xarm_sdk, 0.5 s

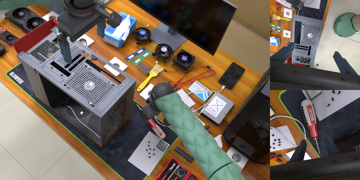R 633 -639 68, 9 6 -99, -53 85 0, 50. L 600 -393 564, 0 0 -100, -72 69 0, 110. Camera 109 -434 1139, 52 -12 -85, -8 -99 9
right.set_servo_cartesian([632.6, -639.4, 68.5, 179.8, 5.9, -148.0])
right.set_gripper_position(386)
left.set_servo_cartesian([600.3, -393.0, 563.9, 179.9, 0.1, -133.8])
left.set_gripper_position(850)

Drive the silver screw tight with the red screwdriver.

right.set_servo_cartesian([635.0, -639.3, 50.7, 179.8, 5.9, -148.1])
right.set_gripper_position(278)
left.set_servo_cartesian([600.9, -392.8, 563.3, 179.9, 0.0, -133.8])
